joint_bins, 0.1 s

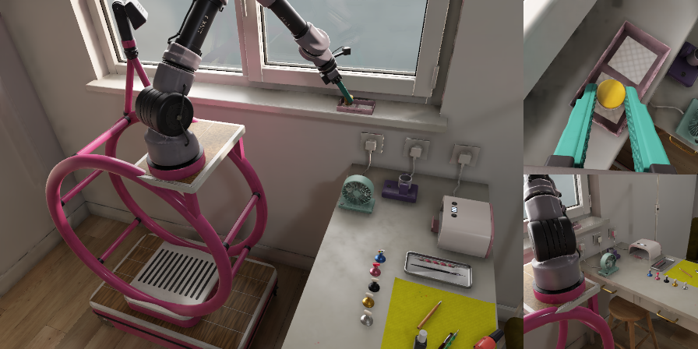R joints -69 36 -18 107 -28 13 -132, 649 419 1037, 47 24 -85, 47 -88 1, 29. Camera 909 -921 1694, -35 73 -59, 92 38 -8

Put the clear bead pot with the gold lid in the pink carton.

128 128 128 128 128 128 128 76
